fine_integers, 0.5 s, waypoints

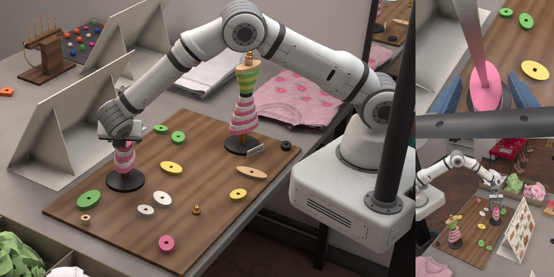R 590 366 155, 48 -52 -70, -74 -68 0, 65. Camera -638 1394 1144, 57 -63 -52, -73 -69 4
58979,36647,15475,24233,-10653,10134,6515

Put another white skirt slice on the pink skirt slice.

55838,39092,16688,24256,-10650,10130,6514
